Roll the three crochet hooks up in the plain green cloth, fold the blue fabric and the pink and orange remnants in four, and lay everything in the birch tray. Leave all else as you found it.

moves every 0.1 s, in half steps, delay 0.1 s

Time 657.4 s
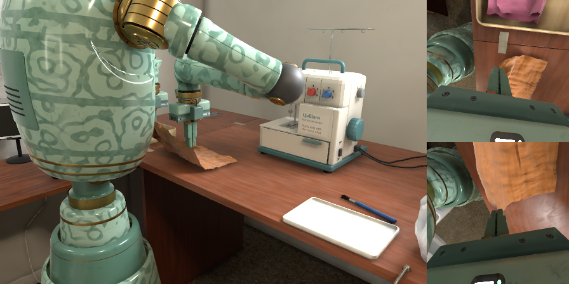C518 R485584494500600500579500561002e543531449 L451586541500600500579500561002e419506601

hold
hold
R508498506498500501500 L506498508501500502500
R517498514 L514498514502500506500
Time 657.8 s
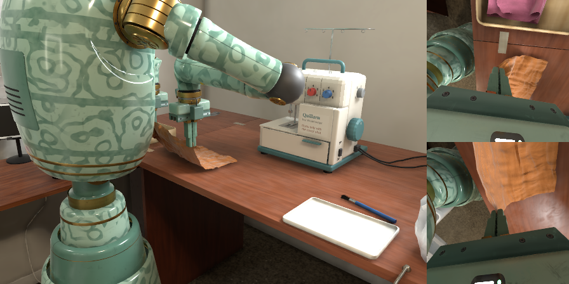C518 R485584494500600500579500561002e543531449 L451586542500600500579500561002e419505601

R525500520498498504500 L524496522503500510500
R532500525497498505500 L530494527505500512500
R536500527497500505500 L532496528505498512500
R535502528497500503500e502500496 L530498529506498510500
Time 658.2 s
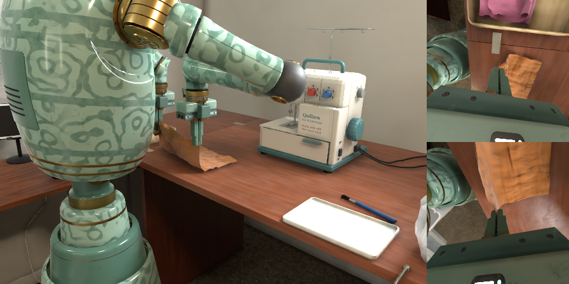C518 R491584499497600497579504562002e544529448 L457585547492600503579504561002e423502599

R533504527497498503500e499504498 L530502529506500510500
R533508527497498505500 L530506529506500510500
R533512527497498505500 L529510528505500512500
R533514527497498503500 L528512526505500512500
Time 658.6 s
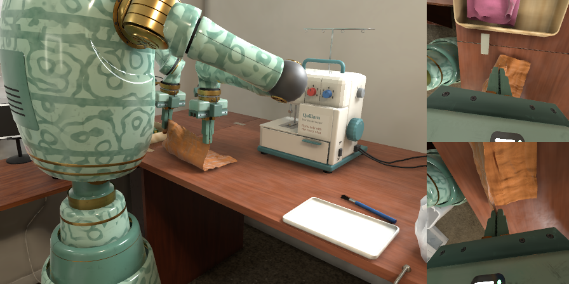C518 R499585505493600495578509562002e543530448 L463586553484598507578508562002e429501597

R532516525497498503500 L528514526506500510500
R531520524498500504500 L528516526506500510500
R529524522498500504500 L526520525505500509500
R529526522497498503500 L525522523505500509500
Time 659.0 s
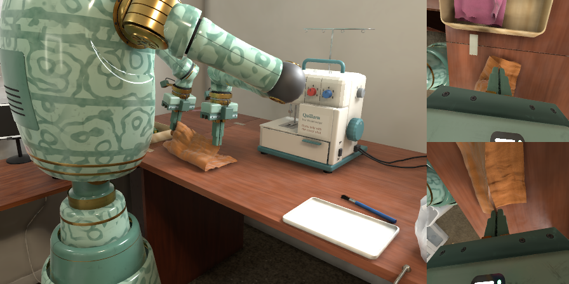C518 R506590511490599492577512563002e542532449 L469590559476596511577512563002e434503593

R527526522497498503500 L522526523505500509500
R527528522497500503500 L522528523505500509500
R527530519 L521528522504500507500
R523530517500500503500 L520528520505502506500
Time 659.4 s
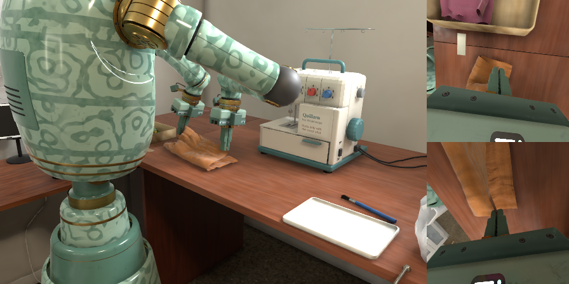C518 R512596516488599490576516563002e541534453 L475595564469594514576516563002e439508589

R516524513500498503500 L516524515504502505500
R511516509 L511516509503500503500
R507508505500500500500 L505508503
hold
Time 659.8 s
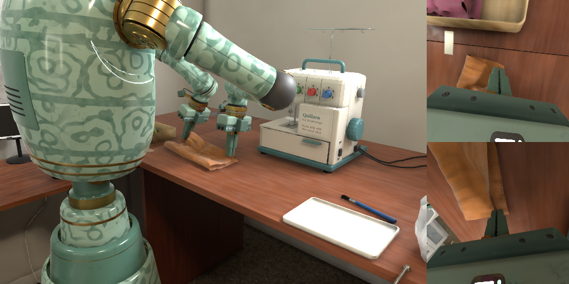C518 R515601519487599489575517564002e539536454 L478600567466593516575517564002e442511586

R499500498
hold
L498498501
L496494498496500498500
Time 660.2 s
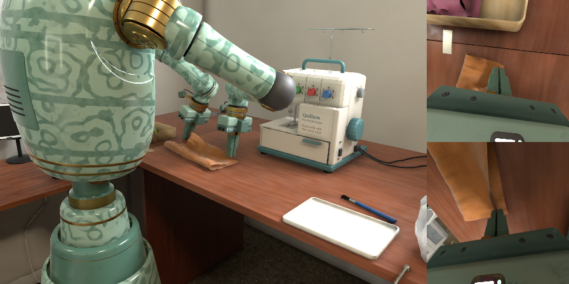C518 R515601519487598489575517564002e539536454 L478600567466593516575517564002e442511586

L493490495492498494500
R497500500 L489486491485496489500
L485486489483496486500
R499502498 L485488492483496486500
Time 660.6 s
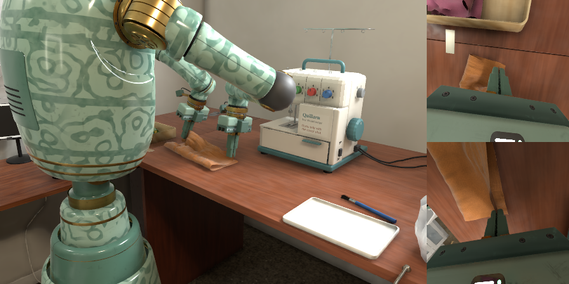C518 R515601519486598489575517564002e539536454 L476598565471595508575517564002e435510592

L485494492483496486500
R502502499 L488500492483496486500
R500504500 L489508493481496484500
R499504498 L490512495481496484500
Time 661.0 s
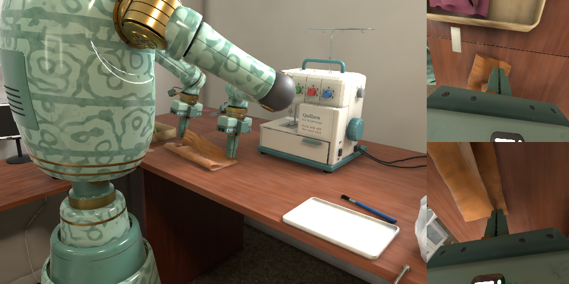C518 R515602518486598489575517563002e539537454 L474597564482598495575517563002e425512597

R500504497 L489516496483496486500
L492514497485496489500
L493510498491498492500
R502500499499500498500
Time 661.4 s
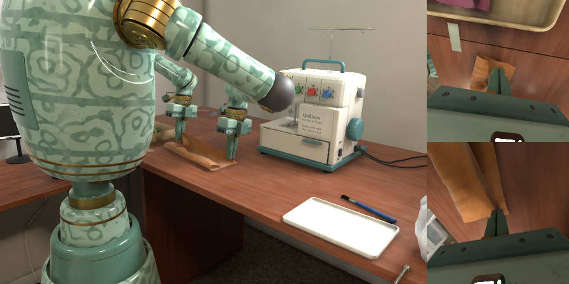C518 R515603518486598489575517564002e539537454 L472600563491598483575518564002e417516600

hold
hold
R502500499500500500518 L498500501500500500518
hold
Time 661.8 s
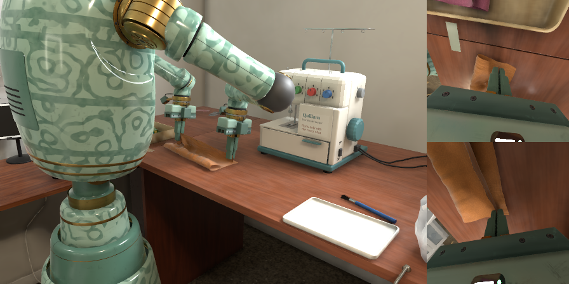C518 R515603518486598489575517564003e539537454 L472601563493598482576517563003e416516600

hold
hold
hold
hold
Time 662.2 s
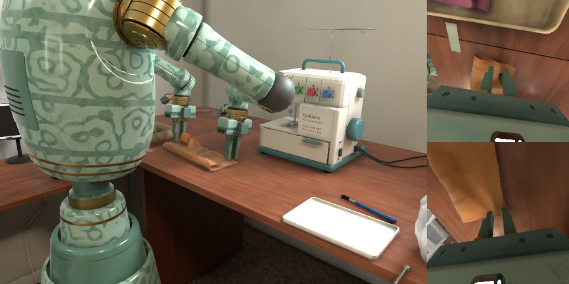C518 R515603518486598489575517563020e539537454 L472601563493598482576517563020e416516600

R500498500 L500498500
R505498503 L505498506
R511498509 L514500514
R516494515 L524498522
R519490516 L526494528
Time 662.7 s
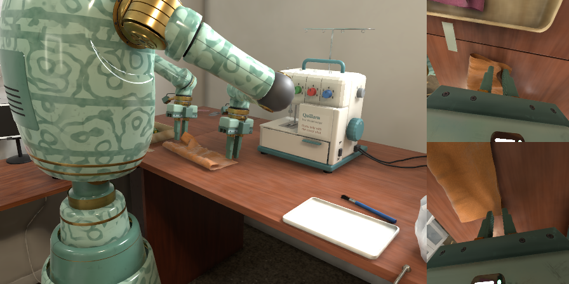C518 R517603520486598489575517563020e539537455 L474601565492598482576517563020e417516600

R517484514 L527486529
R515478511 L523480527
R508470506503500495500 L513472521
R497464500508500491500 L503464513
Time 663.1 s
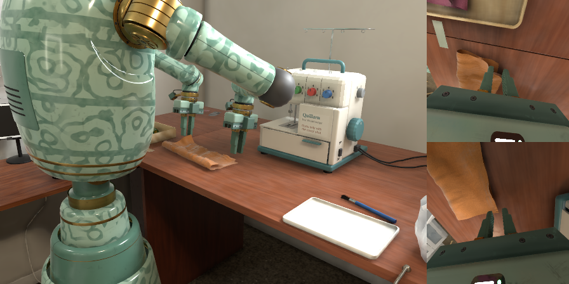C518 R521598523488599490575516564020e540534457 L479597572492598482576517563020e419514599

R492460494511500488500e512490480 L495458507
R489460491511500485500 L491456502
R488464486510502487500 L487460500501498502500
R490464482508504491500 L483462501503494500500
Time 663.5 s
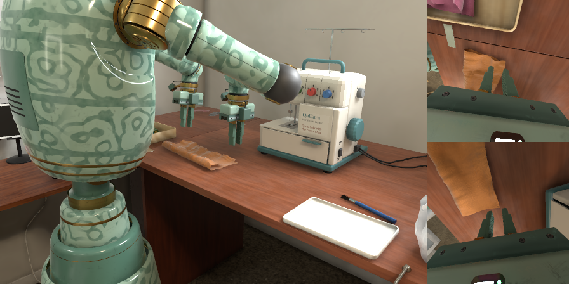C518 R519590521498600498577503564020e542531453 L478588573493598483575517564020e417509601

R494468474503506495500 L476468502509488498500
R496472467502510499500 L470472502512484495500
R496474464500512500500 L467476499513482497500
R499474464500512500500 L467476499513482497500
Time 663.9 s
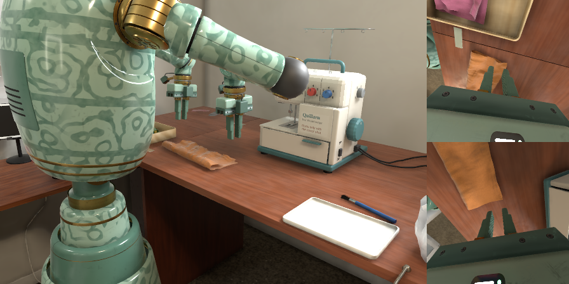C518 R518583515500600500581500559020e545527447 L472582573497599490568510573020e410503604

R500476463500512500500 L467476499513482497500
R500476466500510500500 L467476499512482498500
R498480473498508501500 L473480499510486499500
R499486480498506501500 L482486500507490499500
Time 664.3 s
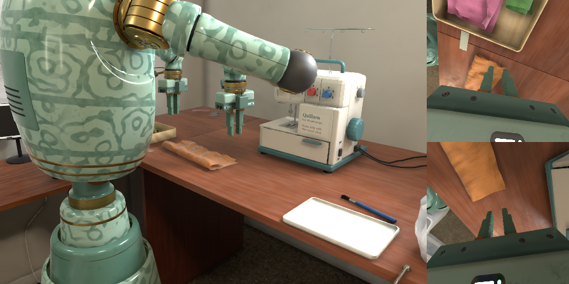C518 R518578508500600500585500552020e547523441 L465577573500600498558502581020e405498605

hold
L497498500
L498500501500500500500
hold
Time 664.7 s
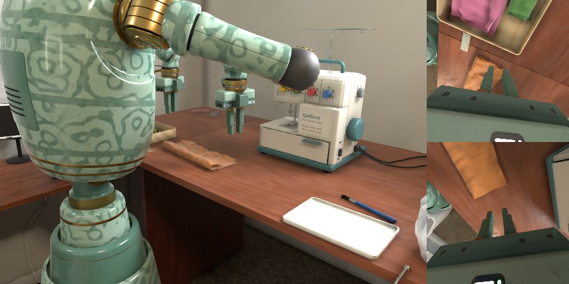C518 R518578506500600500586500551020e547522440 L464576573500600500557500582020e404498606

R499498498
R497498500500502500535 L499498498500500500526
R489500509500508500500 L495498507500506500500
R480504520502516499500 L487496516500514500500
